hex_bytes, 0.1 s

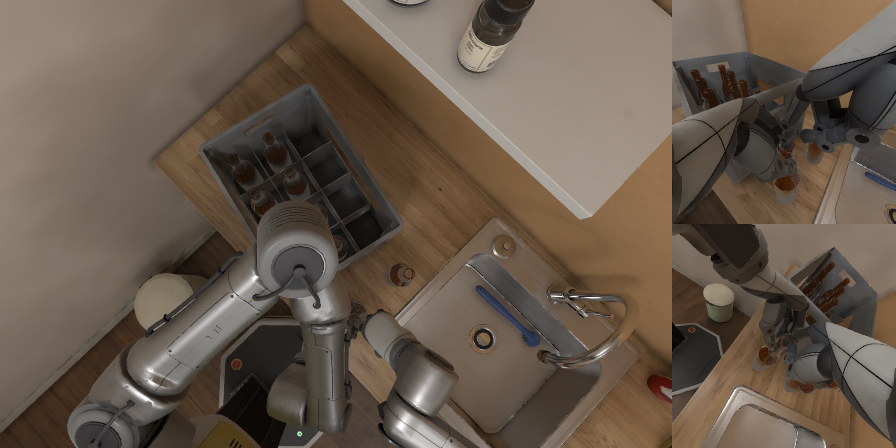R 91 874 -119, 17 96 -21, -63 27 73, 0, tips 27 86 101, 32 119 131, 5 43 71, -11 41 63. L 34 911 -79, 57 82 7, 13 0 -99, 22, tips 15 -30 134, 25 -66 135, 7 -69 136, -11 -61 131. Camera 1139, -1 99 14, 100 1 0

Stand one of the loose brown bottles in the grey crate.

8067B1713800800800FFF8008008008008008008008008008008008008907FA729800800800EED8007F380080080D8007F68127F6800800800
